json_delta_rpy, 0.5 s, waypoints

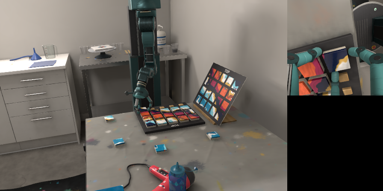R 313 -108 36, 0 2 -100, -73 68 1, 67, tips 0 -42 152, 36 21 152, -36 21 152. Base. Camera 1732 -322 705, -92 15 -37, 18 98 -6

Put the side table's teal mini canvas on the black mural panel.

{"arm": {"position": {"x": 3.2, "y": -21.9, "z": 36.5}, "rotation": {"roll": -0.1, "pitch": -0.1, "yaw": -5.1}, "grip": 0.48, "thumb": {"thumb_x": 0.0, "thumb_y": -1.3, "thumb_z": 0.0}, "index": {"index_x": 2.1, "index_y": 1.6, "index_z": 0.0}, "middle": {"middle_x": -1.8, "middle_y": 0.7, "middle_z": 0.0}}, "base": {"forward": 0.2, "left": 0.0, "turn_left": 0.0}}
